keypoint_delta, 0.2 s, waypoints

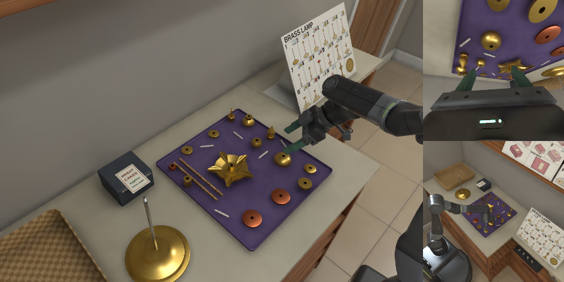R 247 730 709, -60 79 12, -20 0 -98, 80. Base. Camera 835, 1 72 69, 100 -1 0

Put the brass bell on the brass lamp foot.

R500520500500500500500500500 B500500500
